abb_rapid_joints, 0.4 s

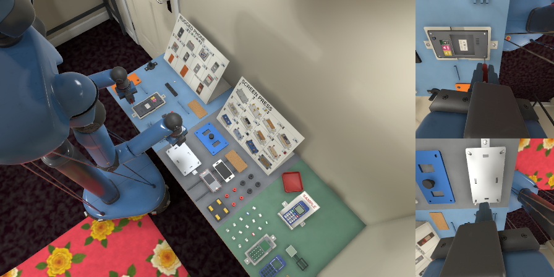R joints 12 -12 126 0 -112 70, 367 -270 138, 0 0 -100, -99 -15 1, 0. L joints -28 -18 123 -1 -103 -73, 319 105 97, 1 0 -100, -98 18 0, 13. Torso joints 792. Base. Camera 151 -775 1407, 25 31 -92, 79 -62 0
T_ROB_R: MoveAbsJ [11.6,-12.2,125.8,0.0,-112.4,69.5], vmax, fine, tool0;
T_ROB_R: g_MoveTo 0.0;
T_ROB_L: MoveAbsJ [-27.9,-18.3,122.9,-1.0,-103.2,-72.8], vmax, fine, tool0;
T_ROB_L: g_MoveTo 13.2;
Set_torso [792.2];
Set_base [0.0,0.0,0.0];

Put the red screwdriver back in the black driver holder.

T_ROB_R: g_MoveTo 0.4;
T_ROB_L: MoveAbsJ [-27.6,-18.2,123.6,-0.8,-104.1,-64.1], vmax, fine, tool0;
T_ROB_L: g_MoveTo 0.5;
Set_base [0.0,-0.2,0.0];
